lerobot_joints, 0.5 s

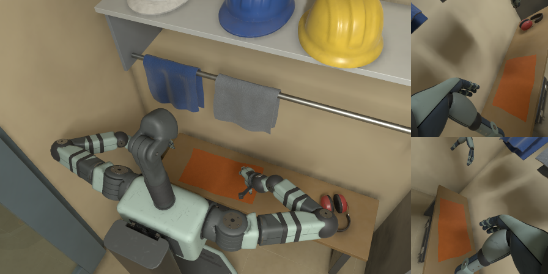R joints 77 63 81 128 32 25 -89, 410 -135 819, 6 6 -100, 70 71 8, 81, tips 12 -10 103, 18 90 104, 4 90 105, -10 90 102. L joints 54 86 101 128 27 22 -91, 408 276 819, 8 -4 -100, -91 42 -9, 81, tips 13 10 103, 17 -89 104, 4 -90 105, -11 -90 102. Torso joints 702. Camera -287 -379 2149, 51 31 -80, 43 -90 -8
{"right_j1.pos": 76.6, "right_j2.pos": 63.3, "right_j3.pos": 80.9, "right_j4.pos": 128.4, "right_j5.pos": 32.3, "right_j6.pos": 25.2, "right_j7.pos": -88.7, "right_grip.pos": 100, "right_thumb_x.pos": 12.4, "right_thumb_y.pos": -10.3, "right_thumb_z.pos": 103.3, "right_index_x.pos": 17.7, "right_index_y.pos": 89.5, "right_index_z.pos": 104.0, "right_middle_x.pos": 3.5, "right_middle_y.pos": 89.6, "right_middle_z.pos": 105.0, "right_ring_x.pos": -10.4, "right_ring_y.pos": 90.1, "right_ring_z.pos": 102.3, "left_j1.pos": 54.4, "left_j2.pos": 86.2, "left_j3.pos": 101.3, "left_j4.pos": 128.5, "left_j5.pos": 27.5, "left_j6.pos": 21.9, "left_j7.pos": -90.5, "left_grip.pos": 100, "left_thumb_x.pos": 12.7, "left_thumb_y.pos": 10.5, "left_thumb_z.pos": 103.1, "left_index_x.pos": 17.5, "left_index_y.pos": -89.2, "left_index_z.pos": 104.2, "left_middle_x.pos": 3.7, "left_middle_y.pos": -90.3, "left_middle_z.pos": 105.2, "left_ring_x.pos": -10.6, "left_ring_y.pos": -90.4, "left_ring_z.pos": 102.4, "t1.pos": 701.9}

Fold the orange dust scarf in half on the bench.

{"right_j1.pos": 78.1, "right_j2.pos": 63.5, "right_j3.pos": 80.4, "right_j4.pos": 129.0, "right_j5.pos": 33.1, "right_j6.pos": 24.9, "right_j7.pos": -87.6, "right_grip.pos": 100, "right_thumb_x.pos": 13.2, "right_thumb_y.pos": -10.3, "right_thumb_z.pos": 103.3, "right_index_x.pos": 18.1, "right_index_y.pos": 88.7, "right_index_z.pos": 103.8, "right_middle_x.pos": 3.3, "right_middle_y.pos": 89.5, "right_middle_z.pos": 104.7, "right_ring_x.pos": -11.0, "right_ring_y.pos": 90.0, "right_ring_z.pos": 102.6, "left_j1.pos": 57.1, "left_j2.pos": 86.6, "left_j3.pos": 99.8, "left_j4.pos": 129.0, "left_j5.pos": 28.5, "left_j6.pos": 21.7, "left_j7.pos": -89.6, "left_grip.pos": 100, "left_thumb_x.pos": 12.4, "left_thumb_y.pos": 10.2, "left_thumb_z.pos": 103.1, "left_index_x.pos": 17.4, "left_index_y.pos": -89.2, "left_index_z.pos": 104.3, "left_middle_x.pos": 3.6, "left_middle_y.pos": -90.0, "left_middle_z.pos": 105.3, "left_ring_x.pos": -10.7, "left_ring_y.pos": -90.4, "left_ring_z.pos": 102.4, "t1.pos": 658.4}
